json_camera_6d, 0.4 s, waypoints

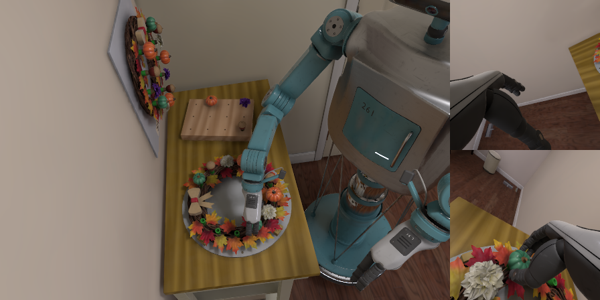R 98 236 1022, 11 61 78, -23 78 -58, 36, tips 16 20 124, 20 71 125, 4 71 125. L 313 234 653, 10 61 79, 83 -49 27, 96, tips 15 12 123, 21 -106 124, 4 -106 125. Base. Camera 1046, -10 -61 -79
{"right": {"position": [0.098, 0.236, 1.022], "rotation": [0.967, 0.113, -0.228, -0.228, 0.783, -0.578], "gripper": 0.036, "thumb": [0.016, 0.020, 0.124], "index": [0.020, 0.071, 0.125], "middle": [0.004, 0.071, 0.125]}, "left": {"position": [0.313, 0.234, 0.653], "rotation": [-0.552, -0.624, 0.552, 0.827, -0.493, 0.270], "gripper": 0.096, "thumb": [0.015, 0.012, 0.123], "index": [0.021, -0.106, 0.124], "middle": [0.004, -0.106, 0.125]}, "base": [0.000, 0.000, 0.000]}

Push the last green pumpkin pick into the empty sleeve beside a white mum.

{"right": {"position": [0.098, 0.234, 1.019], "rotation": [0.967, 0.114, -0.227, -0.228, 0.783, -0.579], "gripper": 0.022, "thumb": [0.018, 0.050, 0.116], "index": [0.020, 0.051, 0.119], "middle": [0.004, 0.061, 0.122]}, "left": {"position": [0.313, 0.234, 0.653], "rotation": [-0.553, -0.625, 0.552, 0.827, -0.493, 0.271], "gripper": 0.096, "thumb": [0.015, 0.012, 0.123], "index": [0.021, -0.106, 0.124], "middle": [0.004, -0.106, 0.125]}, "base": [0.000, 0.000, 0.000]}
